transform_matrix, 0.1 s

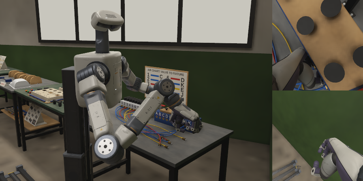R 500 -256 317, 0 0 -100, 100 0 0, 16, tips 17 25 106, 17 69 108, 6 44 74, -10 41 66, -22 40 60. L 462 575 33, 60 -29 -74, 63 -41 66, 17, tips 17 -25 106, 17 -69 108, 7 -44 72, -10 -41 62, -22 -40 56. Base. Camera 479 -1259 728, -19 96 -22, 98 20 0
right matrix: 0.003 1.000 -0.001 0.500 1.000 -0.003 -0.003 -0.256 -0.003 -0.001 -1.000 0.317; gripper: 0.016; thumb: 0.017 0.025 0.106; index: 0.017 0.069 0.108; middle: 0.006 0.044 0.074; ring: -0.010 0.041 0.066; little: -0.022 0.040 0.060
left matrix: 0.498 0.626 0.599 0.462 0.865 -0.407 -0.294 0.575 0.060 0.665 -0.745 0.033; gripper: 0.017; thumb: 0.017 -0.025 0.106; index: 0.017 -0.069 0.108; middle: 0.007 -0.044 0.072; ring: -0.010 -0.041 0.062; little: -0.022 -0.040 0.056
base: 0.000 0.000 0.000

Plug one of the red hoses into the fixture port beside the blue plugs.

right middle: 0.006 0.044 0.075
left matrix: 0.514 0.622 0.591 0.450 0.856 -0.423 -0.298 0.575 0.065 0.659 -0.749 0.046; middle: 0.007 -0.044 0.074; ring: -0.010 -0.041 0.064; little: -0.022 -0.040 0.058
